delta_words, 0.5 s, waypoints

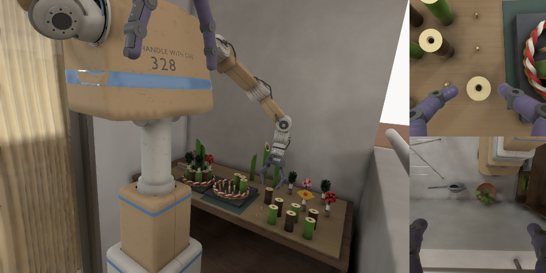R -34 -36 310, 0 100 0, 59 0 81, 126, tips 0 -74 146, 0 74 147. L 339 453 986, -18 95 -27, -82 0 57, 51, tips 0 34 146, 0 -34 147. Base. Camera 560, 1 23 97, 100 -5 0

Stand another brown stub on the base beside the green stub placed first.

R right 0 L down 32 tipaway 0 close 18t500491500i500510500 B500500500
